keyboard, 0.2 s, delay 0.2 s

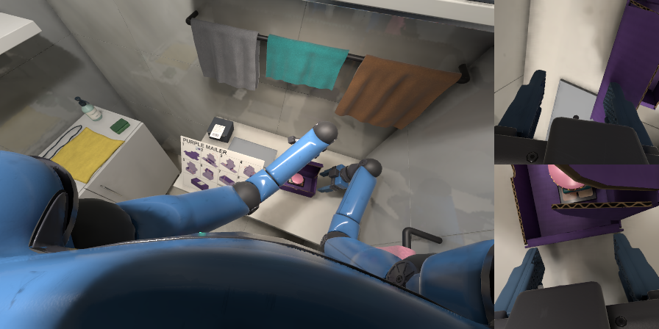R 357 789 330, -41 90 13, 30 0 95, 74. L 264 657 424, 10 94 33, -28 34 -90, 62. Base. Camera 876, 0 88 47, 100 0 0

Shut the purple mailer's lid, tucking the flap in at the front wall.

R> a7 f10 s3 L> a3 f3 s8 k1
